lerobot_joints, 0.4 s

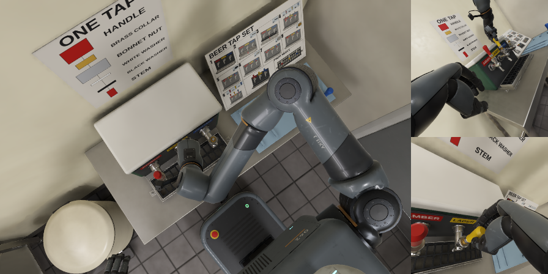R joints 99 32 -113 121 60 -83 153, 467 -4 1060, 1 1 -100, 81 -59 0, 16, tips 16 29 123, 25 63 124, 6 62 124, -13 42 57. L joints -40 41 9 93 -48 58 69, 330 372 976, 37 -39 -84, -61 59 -54, 22, tips 17 -27 123, 25 -66 124, 6 -66 125, -14 -66 121. Torso joints 842. Base. Camera 316 43 2107, 15 -13 -98, -65 -76 0
{"right_j1.pos": 98.5, "right_j2.pos": 31.6, "right_j3.pos": -112.6, "right_j4.pos": 120.8, "right_j5.pos": 59.9, "right_j6.pos": -83.5, "right_j7.pos": 153.3, "right_grip.pos": 17, "right_thumb_x.pos": 16.4, "right_thumb_y.pos": 29.4, "right_thumb_z.pos": 123.1, "right_index_x.pos": 25.0, "right_index_y.pos": 63.0, "right_index_z.pos": 124.3, "right_middle_x.pos": 5.6, "right_middle_y.pos": 61.6, "right_middle_z.pos": 124.3, "right_ring_x.pos": -13.5, "right_ring_y.pos": 41.8, "right_ring_z.pos": 56.7, "left_j1.pos": -39.8, "left_j2.pos": 41.1, "left_j3.pos": 9.0, "left_j4.pos": 92.6, "left_j5.pos": -48.4, "left_j6.pos": 57.9, "left_j7.pos": 68.6, "left_grip.pos": 23, "left_thumb_x.pos": 16.5, "left_thumb_y.pos": -27.4, "left_thumb_z.pos": 123.2, "left_index_x.pos": 25.2, "left_index_y.pos": -66.0, "left_index_z.pos": 124.5, "left_middle_x.pos": 5.6, "left_middle_y.pos": -65.8, "left_middle_z.pos": 124.9, "left_ring_x.pos": -14.3, "left_ring_y.pos": -66.2, "left_ring_z.pos": 121.0, "t1.pos": 842.3, "forward.pos": 0.0, "left.pos": 0.0, "turn_left.pos": 0.0}

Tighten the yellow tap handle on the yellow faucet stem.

{"right_j1.pos": 95.4, "right_j2.pos": 25.6, "right_j3.pos": -104.9, "right_j4.pos": 110.1, "right_j5.pos": 78.5, "right_j6.pos": -94.3, "right_j7.pos": 169.3, "right_grip.pos": 20, "right_thumb_x.pos": 16.3, "right_thumb_y.pos": 28.2, "right_thumb_z.pos": 123.2, "right_index_x.pos": 25.0, "right_index_y.pos": 65.2, "right_index_z.pos": 124.4, "right_middle_x.pos": 5.6, "right_middle_y.pos": 62.7, "right_middle_z.pos": 124.3, "right_ring_x.pos": -13.5, "right_ring_y.pos": 41.0, "right_ring_z.pos": 56.7, "left_j1.pos": -39.8, "left_j2.pos": 41.1, "left_j3.pos": 8.9, "left_j4.pos": 92.8, "left_j5.pos": -48.4, "left_j6.pos": 57.8, "left_j7.pos": 68.6, "left_grip.pos": 23, "left_thumb_x.pos": 16.8, "left_thumb_y.pos": -26.8, "left_thumb_z.pos": 122.9, "left_index_x.pos": 24.8, "left_index_y.pos": -66.0, "left_index_z.pos": 124.4, "left_middle_x.pos": 5.6, "left_middle_y.pos": -65.6, "left_middle_z.pos": 124.7, "left_ring_x.pos": -14.0, "left_ring_y.pos": -65.9, "left_ring_z.pos": 121.0, "t1.pos": 842.3, "forward.pos": 0.0, "left.pos": 0.0, "turn_left.pos": 0.0}
